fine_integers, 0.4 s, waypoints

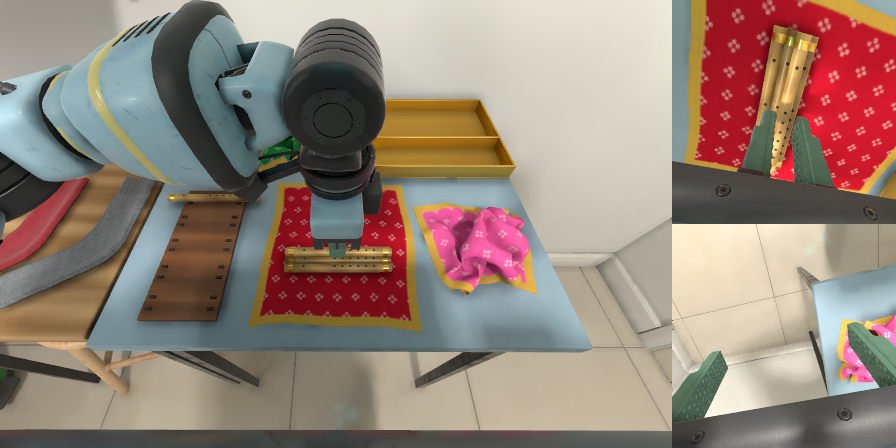R 337 -364 167, 0 0 -100, 0 100 0, 110. L 443 -1 47, 1 -1 -100, 100 0 1, 17. Base. Head 0 54. Camera 244 0 364, 58 0 -81, 0 -100 0
33651,-36422,16733,-8,31393,-17,11000,44346,-146,4724,22104,22124,25,1691,0,0,0,17,9498

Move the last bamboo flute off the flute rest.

33657,-36421,16733,-9,31393,-21,11000,47578,6139,6904,22152,22169,-68,2833,-2,4,0,12,9497
